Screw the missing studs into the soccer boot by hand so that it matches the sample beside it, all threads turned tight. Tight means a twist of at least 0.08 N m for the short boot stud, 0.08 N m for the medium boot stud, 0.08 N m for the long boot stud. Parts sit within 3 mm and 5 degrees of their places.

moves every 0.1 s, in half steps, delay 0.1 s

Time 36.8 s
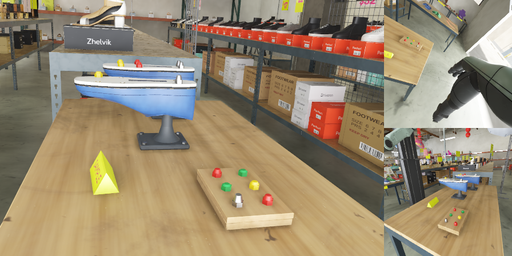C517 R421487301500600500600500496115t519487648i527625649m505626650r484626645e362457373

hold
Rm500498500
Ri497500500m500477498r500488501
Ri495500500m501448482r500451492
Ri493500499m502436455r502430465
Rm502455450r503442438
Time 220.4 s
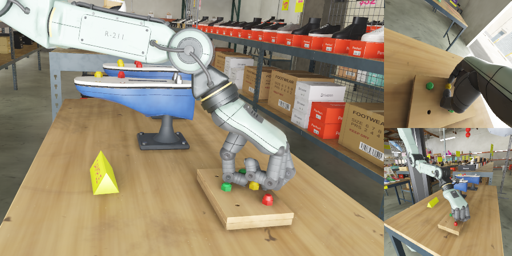C517 R533569392500600500596500472010t522536629i523576630m508553590r486548580e419491407

Rt500502500i501495500
Rt500503500i500495500
Rt500503500i499500500
Rt500499500i500499500
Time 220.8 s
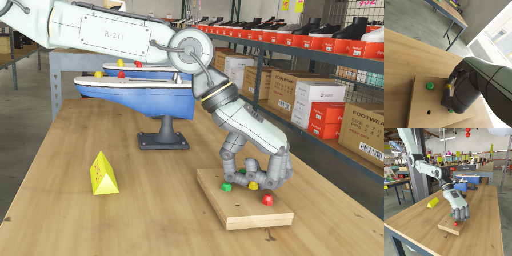C517 R533569392500600500596500472004t522538629i524571631m508553590r486548580e419491407

Rt500500499i500497499m500500499r500500499
Rt500502498i501494497m500500496r500500497
Rt501505498i501494497r500500496
Rm500500496r500500496
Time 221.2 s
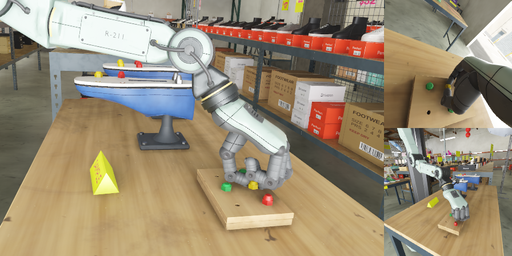C517 R533569392500600500596500472004t522538628i524570631m508553588r486548579e419491407

Rt501506498i501494497m500500496r500500496
R500498500m500500496r500500497
R500492500t500505498m500500496r500501497
R500484500m500500496r500501497
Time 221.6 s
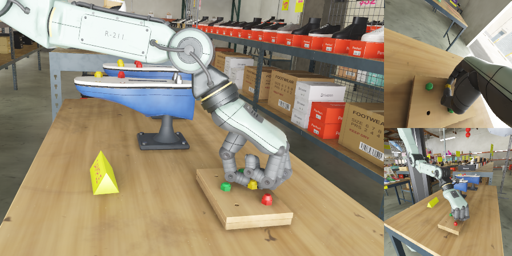C517 R533569392500600500596500472003t523539628i524569630m508553583r486548574e419491407

R500476500
R500468500500498500500m500500497r500501497
R500452500500486500500
R500436500500476500500m500501497r500501498
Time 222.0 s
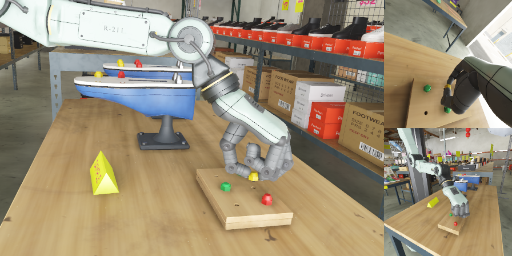C517 R533564392500600500596500472003t523539628i524569630m508553578r486550570e418492407

R496418504500472500500
R488406506500472502500r500502499
R476404514500472502500
R464410521502472502500
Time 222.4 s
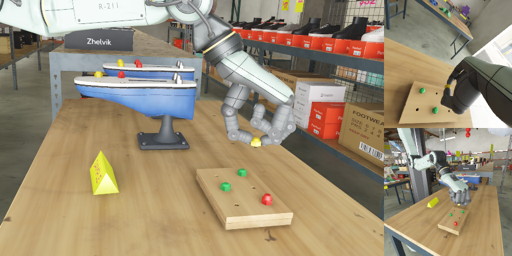C517 R531546393500600499600500492004t523539628i524569630m508554576r486551568e416493405

R449424531502472502500
R435436539500472502500
R425454547500472502500
R417472551502472502500
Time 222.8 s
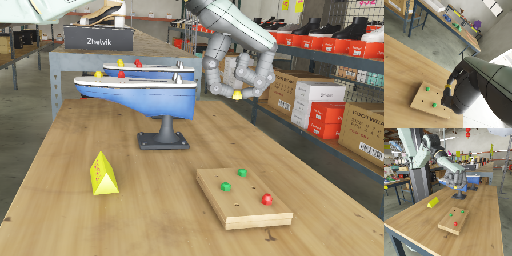C517 R521529399501600499599499513004t523539628i524569630m508554576r486552568e410497406

R413486553502470502500
R413496555502470502500
R413500555502472504500
R413502555500472504500
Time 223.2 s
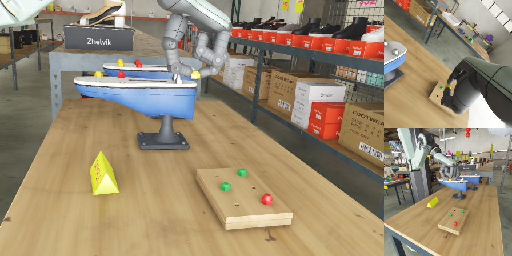C517 R502525411501600499594499534004t523539628i524569630m508554576r486552568e397502409

R413502555500472502500
R413502555502472502500
R413502555502472502500
R413502555502472504500
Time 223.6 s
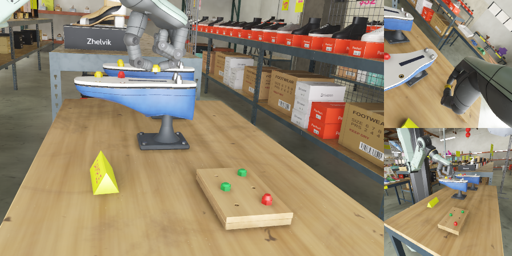C517 R483524423501600499585499553004t523539628i524570630m508554576r486552568e383506412

R411502554502470504500
R415502553500470502500
R423502549500472502500
R433502541502474502500
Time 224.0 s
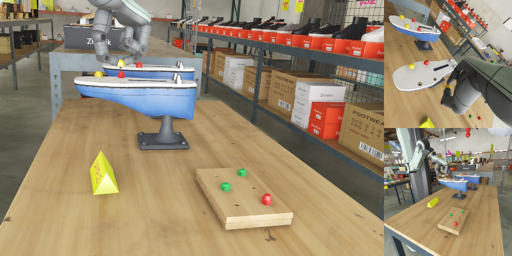C517 R464525435501600499571500571004t523539628i524570630m508554576r486552568e369507414

R451510529502484502500
R470518519
R486518510
R496516502
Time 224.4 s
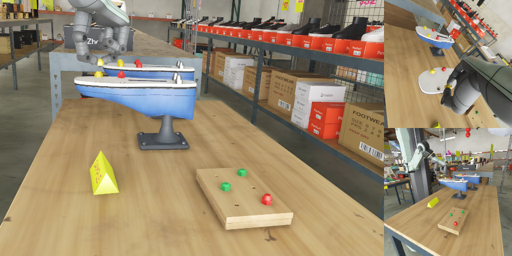C517 R452526442501600499561500579004t523539628i524570630m508554576r486552568e360507414

R500512500
hold
hold
hold
